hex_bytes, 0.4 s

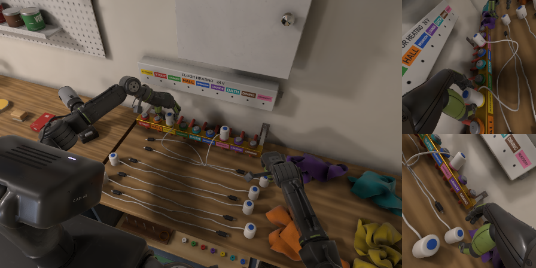R 257 799 580, 15 97 17, -7 -16 98, 51, tips 15 14 124, 24 80 125, 6 80 125, -10 40 66, -21 39 59. L -123 751 825, 12 98 14, -98 14 -14, 29, tips 13 -25 124, 25 -69 126, 5 -68 125, -10 -42 56, -22 -41 51. Base. Camera 875, 1 72 70, 100 -1 0

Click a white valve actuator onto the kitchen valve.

84B7B09BE80080080089C7FE84A7F88007C28008007C18008008008008008008008028047FC80080080076C80A8A78027F973A7F980C72C7FD80680782D7FB80D80C800800800
